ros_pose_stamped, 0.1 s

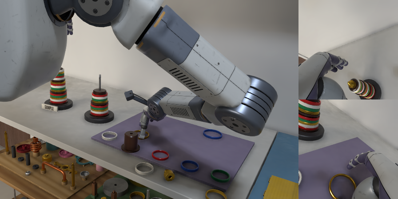R 496 -245 31, 14 29 -95, 98 6 17, 87, tips 15 11 110, 21 94 125, 4 131 118, -15 128 112, -33 115 94. L 640 109 338, 0 0 -100, -100 0 0, 96, tips 15 12 123, 21 -106 124, 4 -106 125, -13 -107 122, -28 -104 102. Base. Camera -427 -375 468, 94 11 -32, 14 -99 7
right_pose: {position: {x: 0.4963, y: -0.2447, z: 0.0310}, orientation: {x: -0.668, y: -0.726, z: -0.156, w: 0.044}}
right_gripper: {position: 0.0865}
right_thumb: {thumb_x: 0.0150, thumb_y: 0.0109, thumb_z: 0.1097}
right_index: {index_x: 0.0210, index_y: 0.0936, index_z: 0.1254}
right_middle: {middle_x: 0.0042, middle_y: 0.1312, middle_z: 0.1185}
right_ring: {ring_x: -0.0150, ring_y: 0.1278, ring_z: 0.1123}
right_little: {little_x: -0.0332, little_y: 0.1151, little_z: 0.0944}
left_pose: {position: {x: 0.6402, y: 0.1095, z: 0.3379}, orientation: {x: 0.708, y: -0.707, z: 0.000, w: 0.000}}
left_gripper: {position: 0.0960}
left_thumb: {thumb_x: 0.0150, thumb_y: 0.0120, thumb_z: 0.1231}
left_index: {index_x: 0.0211, index_y: -0.1056, index_z: 0.1242}
left_middle: {middle_x: 0.0040, middle_y: -0.1062, middle_z: 0.1253}
left_ring: {ring_x: -0.0126, ring_y: -0.1069, ring_z: 0.1215}
left_little: {little_x: -0.0282, little_y: -0.1044, little_z: 0.1022}
base: {forward: 0.0000, left: 0.0000, turn_left: 0.000}

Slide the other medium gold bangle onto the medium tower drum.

right_pose: {position: {x: 0.4963, y: -0.2448, z: 0.0140}, orientation: {x: -0.666, y: -0.728, z: -0.155, w: 0.042}}
right_gripper: {position: 0.0869}
right_thumb: {thumb_x: 0.0150, thumb_y: 0.0106, thumb_z: 0.1097}
right_index: {index_x: 0.0209, index_y: 0.0935, index_z: 0.1254}
right_middle: {middle_x: 0.0042, middle_y: 0.1309, middle_z: 0.1186}
right_ring: {ring_x: -0.0153, ring_y: 0.1276, ring_z: 0.1130}
right_little: {little_x: -0.0336, little_y: 0.1161, little_z: 0.0932}
left_pose: {position: {x: 0.6404, y: 0.1095, z: 0.3375}, orientation: {x: 0.708, y: -0.707, z: 0.000, w: 0.000}}
base: {forward: 0.0000, left: 0.0001, turn_left: 0.000}
